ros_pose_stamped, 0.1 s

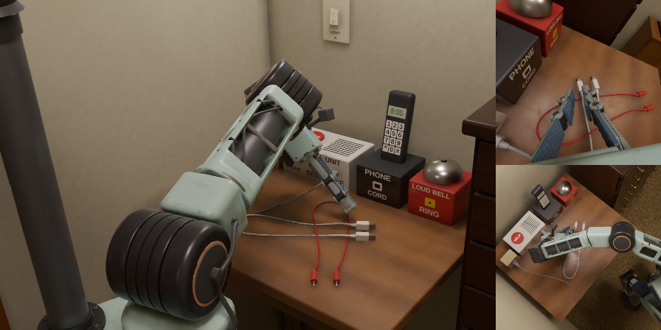R 510 349 48, 28 -65 -71, -57 -70 42, 18. Camera -122 -553 707, 37 81 -46, 89 -45 -7
pose: {position: {x: 0.5102, y: 0.3488, z: 0.0479}, orientation: {x: 0.892, y: -0.241, z: 0.237, w: 0.300}}
gripper: {position: 0.0180}

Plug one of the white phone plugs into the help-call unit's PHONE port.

pose: {position: {x: 0.5141, y: 0.3455, z: 0.0459}, orientation: {x: 0.891, y: -0.245, z: 0.236, w: 0.301}}
